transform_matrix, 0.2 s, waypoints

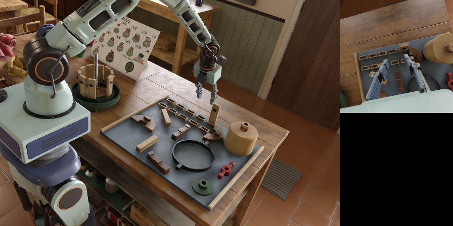R 645 -200 179, 35 3 -93, 7 -100 0, 54. Base. Camera -375 -702 830, 69 45 -56, 63 -77 15
matrix: 0.933 0.067 0.354 0.645 0.062 -0.998 0.026 -0.200 0.355 -0.002 -0.935 0.179; gripper: 0.054
base: 0.000 0.000 0.000

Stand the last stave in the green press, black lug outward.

matrix: 0.932 0.015 0.362 0.668 0.014 -1.000 0.003 -0.233 0.362 0.002 -0.932 0.178
